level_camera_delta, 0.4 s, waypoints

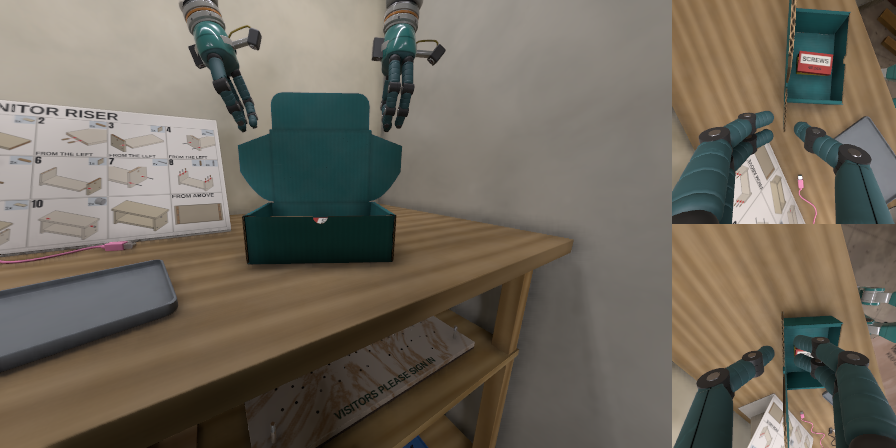R 105 -96 464, -7 100 -2, 5 -2 -100, 21, tips 0 -19 145, 12 19 147, -12 18 146. L -176 -97 455, 30 95 1, 5 -1 -100, 22, tips 0 20 145, 12 -19 147, -12 -19 147. Base. Head -3 13. Camera 134, 0 23 97, 100 0 0

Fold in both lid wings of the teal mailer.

R498549499500503500499t500500500i500500500m500500500 L521541496500500500501t500500500i500500500m500500500 B500500500
